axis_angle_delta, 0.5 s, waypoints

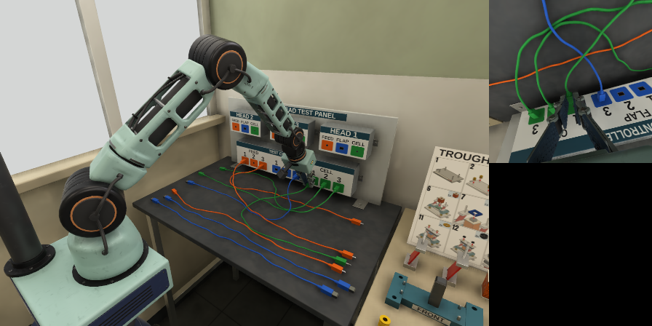R 712 -128 76, 58 0 -82, 1 100 1, 13. Base. Camera -134 -508 570, 71 57 -41, 62 -79 -3

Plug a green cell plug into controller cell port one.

position: 1.4 0.0 0.2; rotation: 0.19 -0.71 0.67 0.6; gripper: 0.0
base: 0.0 0.0 0.0
